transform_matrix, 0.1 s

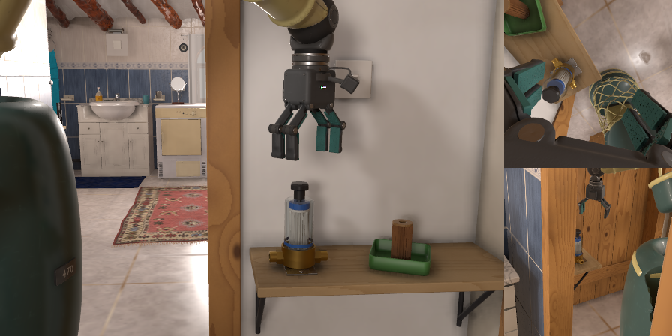R 587 154 1060, 0 -1 -100, -53 -85 1, 112. Camera 665 -703 1194, -20 96 -18, 98 20 0
matrix: 0.848 -0.530 -0.003 0.587 -0.530 -0.848 -0.007 0.154 0.001 0.007 -1.000 1.060; gripper: 0.112

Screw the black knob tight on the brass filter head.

done
